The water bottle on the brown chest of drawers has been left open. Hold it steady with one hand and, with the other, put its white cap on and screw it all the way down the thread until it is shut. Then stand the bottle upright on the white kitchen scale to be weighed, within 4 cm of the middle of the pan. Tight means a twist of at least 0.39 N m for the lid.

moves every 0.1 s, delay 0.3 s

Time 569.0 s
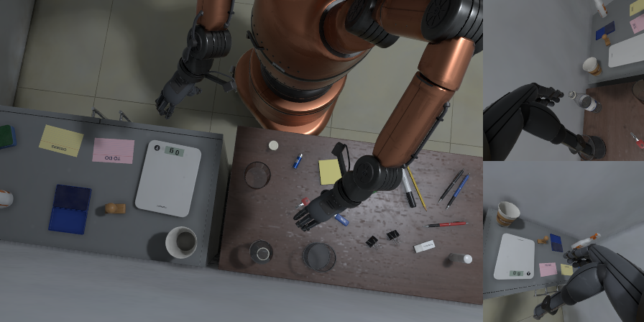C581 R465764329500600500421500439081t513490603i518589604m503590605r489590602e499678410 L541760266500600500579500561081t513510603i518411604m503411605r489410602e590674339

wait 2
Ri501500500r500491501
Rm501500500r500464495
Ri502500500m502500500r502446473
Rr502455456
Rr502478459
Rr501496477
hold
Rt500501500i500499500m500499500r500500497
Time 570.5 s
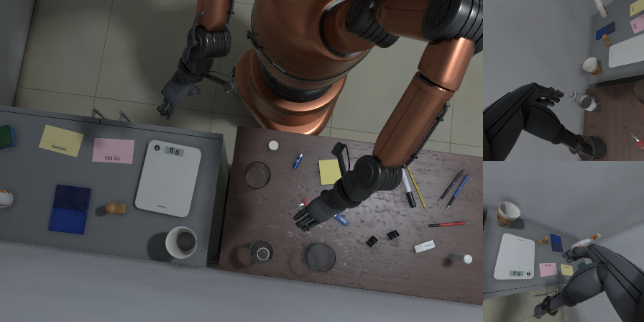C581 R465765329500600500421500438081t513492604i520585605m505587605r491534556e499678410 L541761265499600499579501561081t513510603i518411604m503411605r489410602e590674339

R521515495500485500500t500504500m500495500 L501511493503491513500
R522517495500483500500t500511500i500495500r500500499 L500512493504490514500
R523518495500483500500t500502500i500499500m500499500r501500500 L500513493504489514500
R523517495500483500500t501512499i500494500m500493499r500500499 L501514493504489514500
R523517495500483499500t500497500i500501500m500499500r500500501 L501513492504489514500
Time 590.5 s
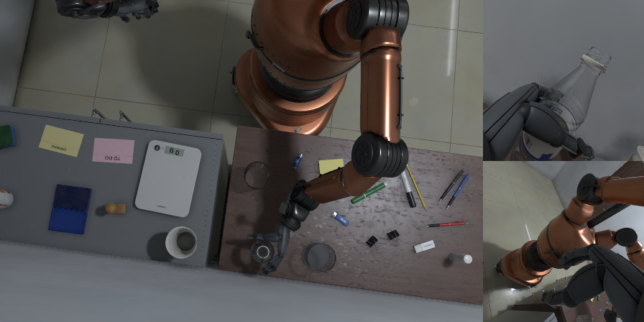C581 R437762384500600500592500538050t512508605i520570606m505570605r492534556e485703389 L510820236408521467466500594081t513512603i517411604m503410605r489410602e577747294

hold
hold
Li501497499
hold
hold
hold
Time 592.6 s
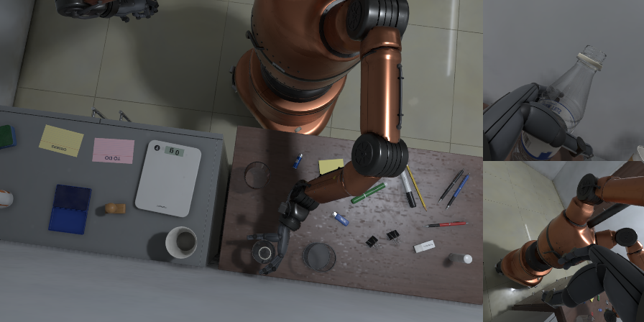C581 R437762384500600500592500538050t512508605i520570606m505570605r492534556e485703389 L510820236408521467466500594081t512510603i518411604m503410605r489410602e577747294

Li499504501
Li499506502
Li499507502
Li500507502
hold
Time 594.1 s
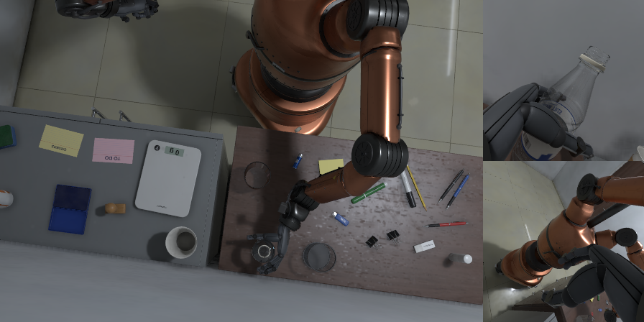C581 R437762384500600500592500538050t512508605i520570606m505570605r492534556e485703389 L510820236408521467466500594081t512511603i517420606m503410605r489410602e577747294

L513496505t499500500i500503501
L522493507i500501500
L528491510i500494499
L530489511i500492498e523484502
L529487511i500491498e523483503
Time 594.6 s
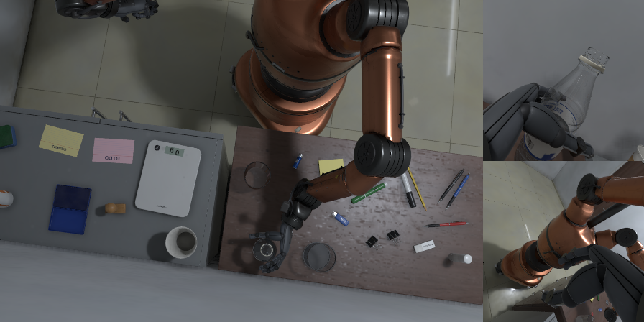C581 R437762384500600500592500538050t512508605i520570606m505570605r492534556e485703389 L513819237408521467466500594081t513511603i517421606m503410605r489410602e579746294

L529480510
L527472510500500500500
L526465510
L524462509
L522465508
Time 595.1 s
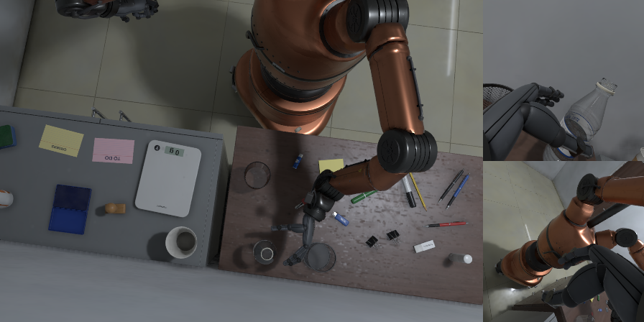C581 R437762384500600500592500538050t512508605i520570606m505570605r492534556e485703389 L528812242408521467466500594081t512511603i517412604m503410605r489410602e590736295

L519469507
L514477505
L508485503e508487508
L504493501
hold
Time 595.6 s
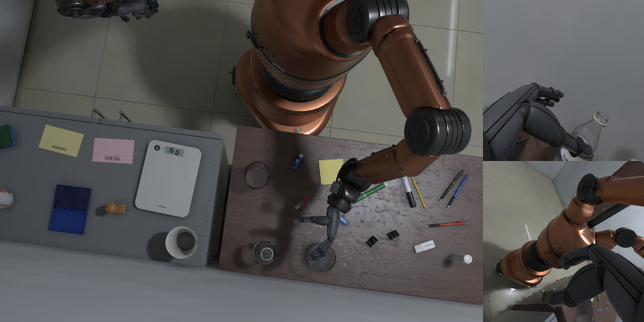C581 R437762384500600500592500538050t512508605i520570606m505570605r492534556e485703389 L541794247408521466466500594081t512511603i517411604m503410605r489410602e597716302

hold
hold
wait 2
Li499500500m500511500r500504501
Li497500500m500533493r500525500
Li496500499m501548474r502551481
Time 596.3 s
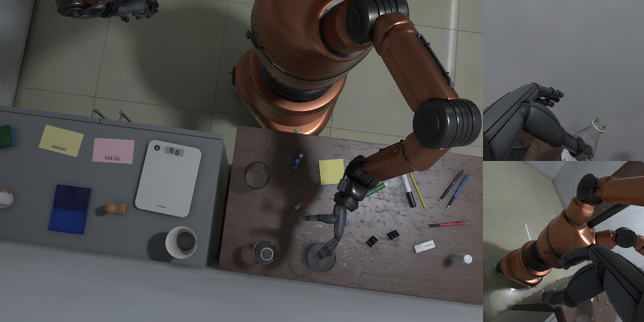C581 R437762384500600500592500539050t512508605i520570606m505570605r492534556e485703389 L543790248408521467466500594081t512511603i517411604m503410605r489410602e599712304

Lm502541461r503550459
Lm502522465r500530457
Li499498499
Lr501501491
Lr501500495
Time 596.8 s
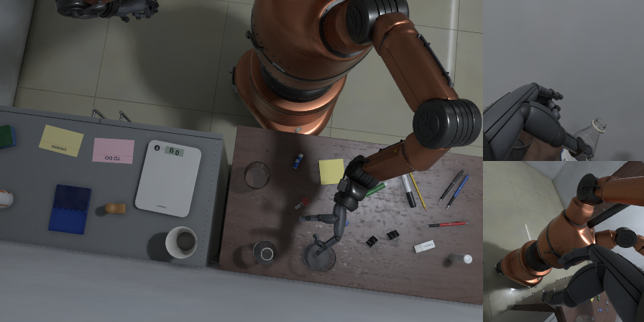C581 R437762384500600500592500538050t512508605i520570606m505570605r492534556e485703389 L543790248408521467466500594061t512511603i514414605m505461575r490464576e599713304

Lm500500499r500500497
hold
L506502499500499499500
L522509496500498496500
L545519492499496491500
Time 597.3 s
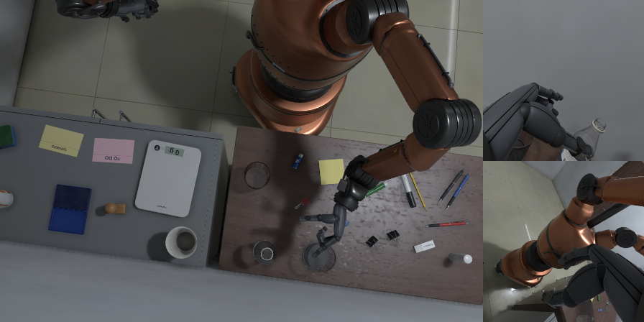C581 R437762384500600500592500538050t512508605i520570606m505570605r492534556e485703389 L543790248408521467466500594059t512511603i513414605m505463563r492466556e599713304

L571529492499495486500e524510504
L596537497500494481500e534512508
L618542508503493476500e539513512
L635545524506492472500e542513516
L646543544509493470500e545514522
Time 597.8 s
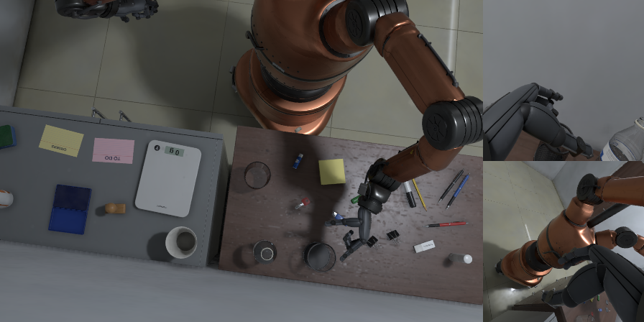C581 R437762384500600500592500539050t512508605i520570606m505570605r492534556e485703389 L567801245415535461461507592059t512511603i513414605m505463562r491466556e605715305

L647537565512495470500e545513527
L645530586516495470500e543510532
L631520601519496473500e539509534
L613511607521496477500e533507534
L591502604520497481500e527503533
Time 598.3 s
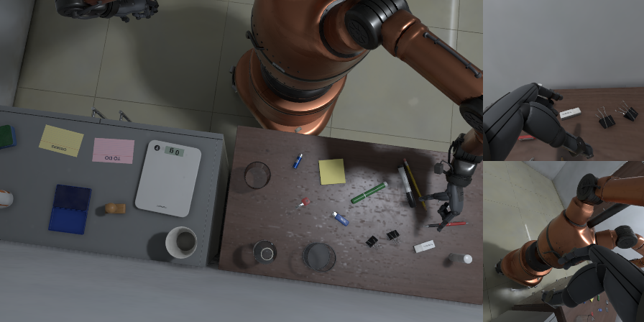C581 R437762384500600500592500538050t512508605i520570606m505570605r492534556e485703389 L644825268451579463457515589059t512510603i513414605m505463562r491466556e628722316

L569496593518498485500e521502529
L546494572515498489500e514501521
L528495548510499493500
L512497522505500497500
L503499505
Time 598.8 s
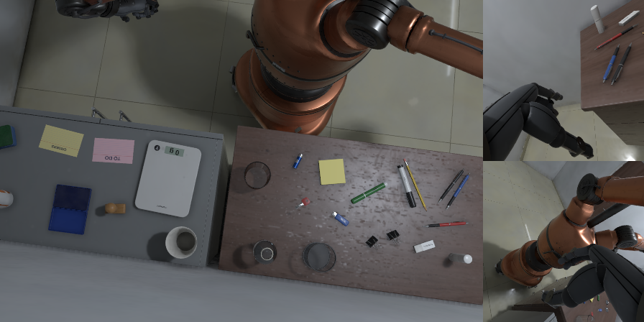C581 R437762384500600500592500538050t512508605i520570606m505570605r492534556e485703389 L695828323484599494456499590060t512511603i513413605m505463562r491466556e645726334

hold
hold
hold
hold
hold
hold
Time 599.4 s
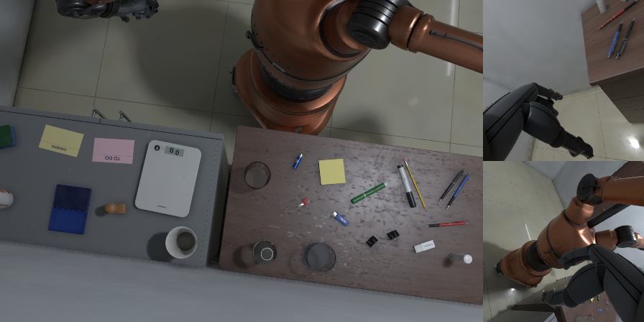C581 R437762384500600500592500539050t512508605i520570606m505570605r492534556e485703389 L701828333489599500455494589060t512511603i513413605m505463562r491466556e648726337

hold
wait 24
L499500500
L497502500
L494506501502501502500
L489512502503502505500
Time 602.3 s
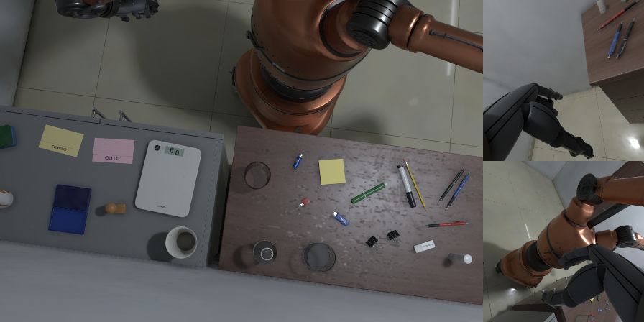C581 R437762384500600500592500539050t512508605i520570606m505570605r492534556e485703389 L701828332489599500455495589060t512510603i513412604m505463562r491466556e648726337

L483518504505503507500e502507500
L477523505507504509500e502508500
L471527508508505511500e503512500
L466531510509506513500e503515500
L461533513511507514500e503518499
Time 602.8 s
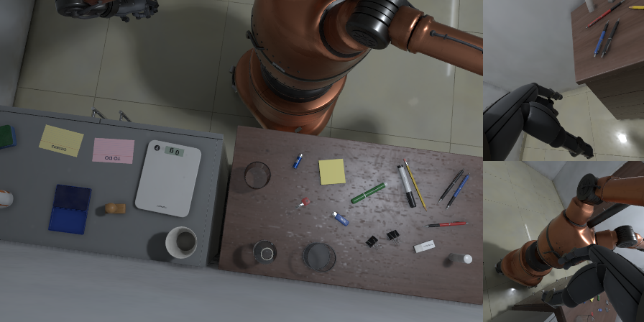C581 R437762384500600500592500538050t512508605i520570606m505570605r492534556e485703389 L694834334481598507459486590060t512510603i513412604m505463562r491466556e648728337

L457535515513509515500e502520498
L454535518514510515500e502523498
L453534521514511515500e501525498
L451533523515513515500e500525499
L452532525515515514500e501527501
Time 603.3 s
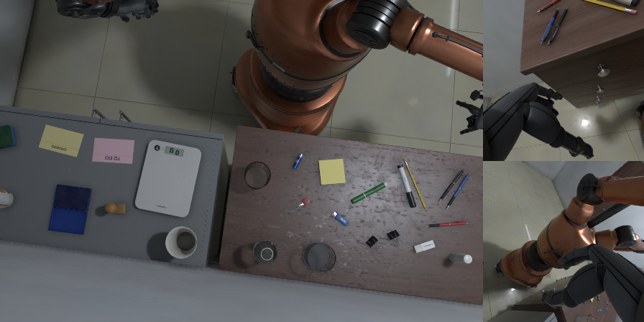C581 R437762384500600500592500538050t512508605i520570606m505570605r492534556e485703389 L673851341459587529478460589060t512510603i513412604m505463562r491466556e649737336

L454531527514516512500e499528500
L456529527513517511500e497530499
L458528525512518510500e496530500
L461528524510519508500e496530502
L463528522507519507500e495530503
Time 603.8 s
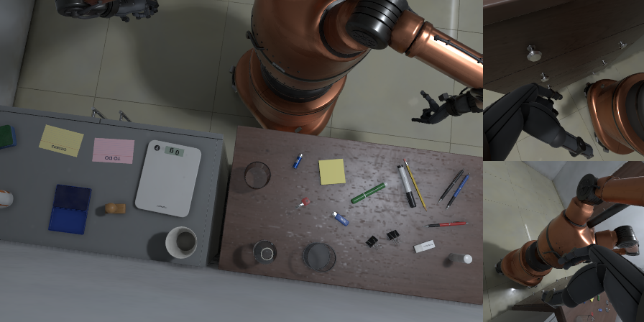C581 R437762384500600500592500539050t512508605i520570606m505570605r492534556e485703389 L646868355452563562514436576060t512511603i513412604m505463562r491466556e650751336

L466527519504519506500e493529502
L468527515502519505500e492529502
L468528511500519504500e491528503
L469529507497517503500e491527505
L470528503495516502500e490526505
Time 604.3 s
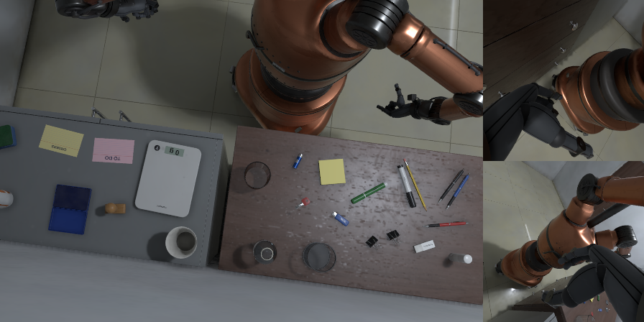C581 R437762384500600500592500538050t512508605i520570606m505570605r492534556e485703389 L626883367470547583546431556060t512511603i513412604m505463562r491466556e647768337

L470527500493514502500e490525505
L470526496492513503500e490523505
L471524494491511502500e490521505
L472522492490509502500e490519505
L473519491491508503500e490517505
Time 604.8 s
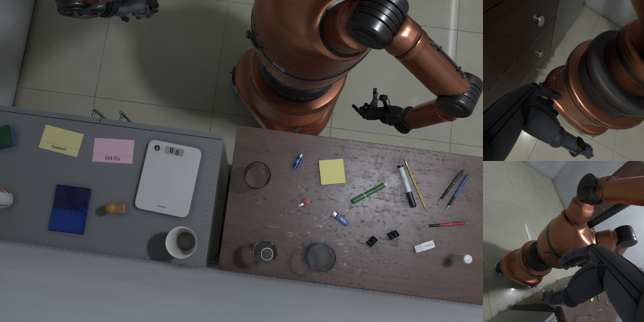C581 R437762384500600500592500538050t512508605i520570606m505570605r492534556e485703389 L610899369492553584564438545060t512511603i513412604m505463562r491466556e642782340

L474517491491507503500e491516505
L476514490491505502500e492513505
L479511491492503502500e493511504
L482509492493503502500e494509504
L485507494495502502500e495508503
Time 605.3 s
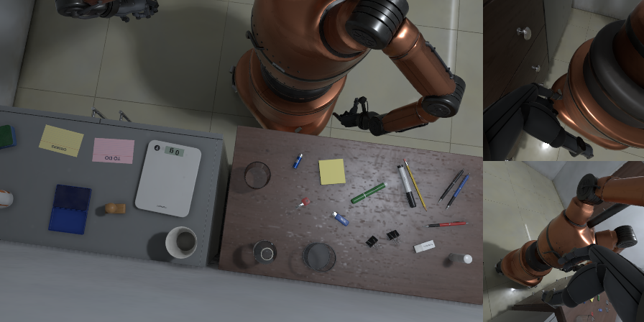C581 R437762384500600500592500538050t512508605i520570606m505570605r492534556e485703389 L595910364502566575574448544060t512511603i513412604m505463562r491466556e636793342

L489505495496501501500e496505502
L493503497497501501500e498503501
L497501498e499501501
Le500500501
hold
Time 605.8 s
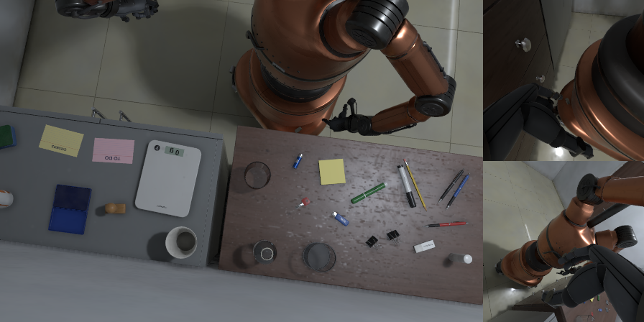C581 R437762384500600500592500538050t512508605i520570606m505570605r492534556e485703389 L587914360503574567577455546060t512511603i513412604m505463562r491466556e633798344

hold
hold
hold
L501499501
hold
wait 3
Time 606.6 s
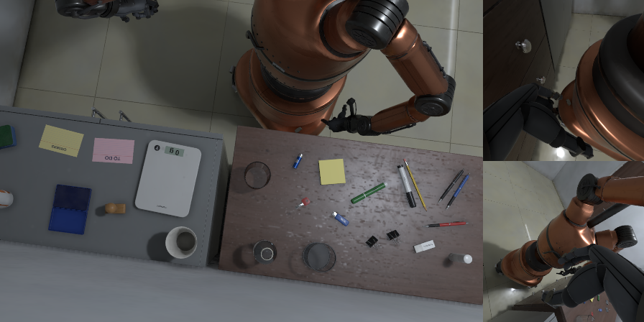C581 R437762384500600500592500538050t512508605i520570606m505570605r492534556e485703389 L587914360503574567577456546060t512511603i513412604m505463562r491466556e633798344

L500501500
R500503500e500505498 L500503501
R500507500e500509498 L500507501e500507499
R500512500e500514500 L500512500e500513499
R500517500e500518500 L500517500e500518499
R500522501e500521500 L500522500e499522501
R500526501e500522499 L500526500e498525504
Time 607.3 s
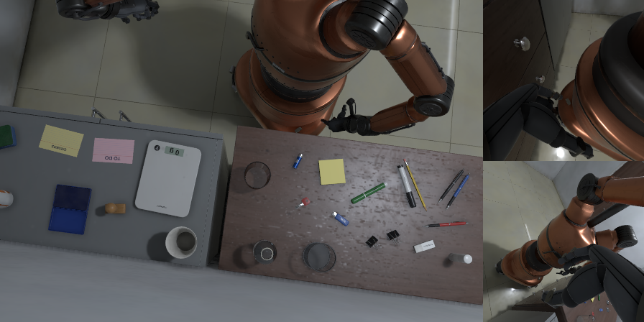C581 R437764384500600500592500538050t512508605i520570606m505570605r492534556e485705388 L587916360503574567577456546060t512511603i513412604m505463562r491466556e633800344

R500525500e500522499 L500524500e498524504
R500522500e500521500 L500521500e499522501
R500519500e500520500 L500520500e500520500
R500518500e500519500 L500519500e501519499
R500519500e500520500 L500520500e500520499
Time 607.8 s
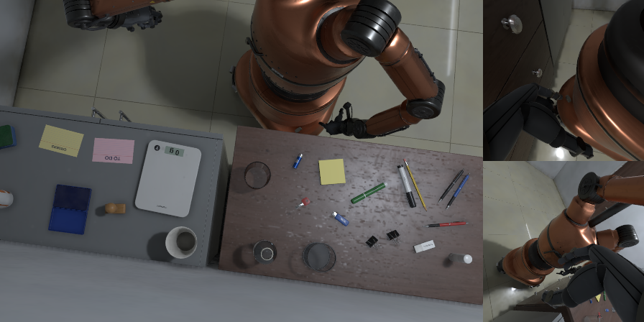C581 R437777384500600500592500539050t512508605i520570606m505570605r492534556e485716388 L587929360503574567577456546060t512511603i513412604m505463562r491466556e632812346

R500520500e500520500 L500521500e500521500
R500520500e500520500 L500520500e501520500
R500521501e500521500 L500520500e501520500
R500521501e500521500 L500521500e500521500
R500521500e500521500 L500521500e500521500
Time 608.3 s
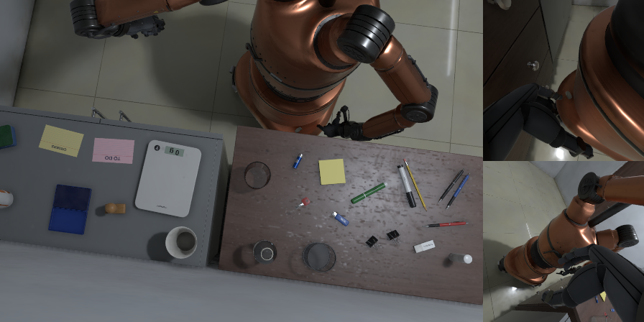C581 R437788384500600500592500539050t512508605i520570606m505570605r492534556e485727388 L587940360503574567577456546060t512511603i513412604m505463562r491466556e632823346

R500521500e500521500 L500521500e500521500
R500520500e500521500 L500520500e500520500
R500519500e501520500 L500519500e500520500
R500519500e501520500 L500519500e500519499
R500520500e500520500 L500520500e500520499
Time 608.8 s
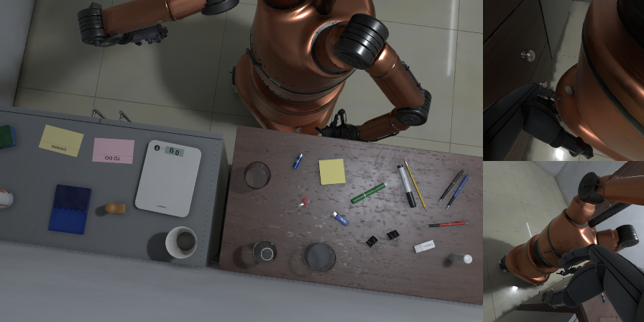C581 R437800384500600500592500538050t512508605i520570606m505570605r492534556e485738388 L587952360503574567577456546060t512511603i513412604m505463562r491466556e632834346

R500519500e500520500 L500519500e501519499
R500519500e500520500 L500519500e501519500
R500519500e501520500 L501520500e501520500
R500517500e501519501 L500517500e502517497
R500512501e501516501 L500512500e503513495
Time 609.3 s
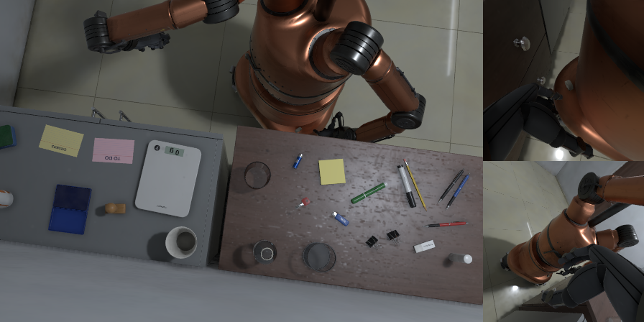C581 R437810384500600500592500538050t512508605i520570606m505570605r492534556e485749388 L587962360503574567577456546060t512511603i513412604m505463562r491466556e632845345

R500507501e501509501 L500507500e502507497
Re500502500 Le500503500
hold
hold
hold
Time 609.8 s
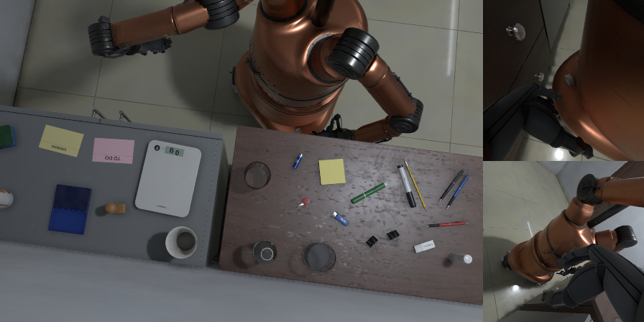C581 R437817384500600500592500539050t512508605i520570606m505570605r492534556e485758389 L587969360503574567577456546060t512511603i513412604m505463562r491466556e633853344

hold
hold
hold
hold
hold
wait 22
